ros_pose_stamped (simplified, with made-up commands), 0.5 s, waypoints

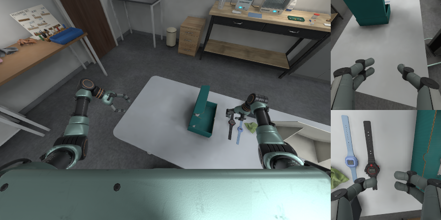R 516 -495 102, 9 5 -99, 37 92 8, 32, tips 0 -25 129, 12 23 131, -12 24 131. L 539 259 223, -1 -68 -73, -94 26 -23, 49, tips 0 34 146, 12 -33 147, -12 -32 147. Base. Head 0 57. Camera 124 -1 820, 54 0 -84, 0 -100 0
right_pose: {position: {x: 0.5156, y: -0.4947, z: 0.1024}, orientation: {x: 0.191, y: 0.980, z: 0.033, w: 0.041}}
right_gripper: {position: 0.0320}
right_thumb: {thumb_x: 0.0000, thumb_y: -0.0253, thumb_z: 0.1295}
right_index: {index_x: 0.0115, index_y: 0.0235, index_z: 0.1306}
right_middle: {middle_x: -0.0115, middle_y: 0.0240, middle_z: 0.1305}
left_pose: {position: {x: 0.5387, y: 0.2588, z: 0.2232}, orientation: {x: 0.527, y: -0.766, z: 0.300, w: 0.214}}
left_gripper: {position: 0.0494}
left_thumb: {thumb_x: 0.0000, thumb_y: 0.0340, thumb_z: 0.1458}
left_index: {index_x: 0.0115, index_y: -0.0325, index_z: 0.1466}
left_middle: {middle_x: -0.0115, middle_y: -0.0325, middle_z: 0.1470}
base: {forward: 0.0000, left: 0.0000, turn_left: 0.000}
head: {pan: -0.001, tilt: 1.001}

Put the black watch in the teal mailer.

right_pose: {position: {x: 0.5124, y: -0.5401, z: 0.0867}, orientation: {x: 0.201, y: 0.980, z: -0.001, w: 0.000}}
right_gripper: {position: 0.0325}
right_thumb: {thumb_x: 0.0000, thumb_y: -0.0252, thumb_z: 0.1290}
right_index: {index_x: 0.0115, index_y: 0.0241, index_z: 0.1309}
right_middle: {middle_x: -0.0115, middle_y: 0.0240, middle_z: 0.1308}
left_pose: {position: {x: 0.5389, y: 0.2597, z: 0.2226}, orientation: {x: 0.527, y: -0.766, z: 0.301, w: 0.213}}
left_gripper: {position: 0.0501}
left_thumb: {thumb_x: 0.0000, thumb_y: 0.0343, thumb_z: 0.1461}
left_index: {index_x: 0.0115, index_y: -0.0326, index_z: 0.1466}
left_middle: {middle_x: -0.0115, middle_y: -0.0328, middle_z: 0.1470}
base: {forward: -0.0001, left: 0.0002, turn_left: 0.000}
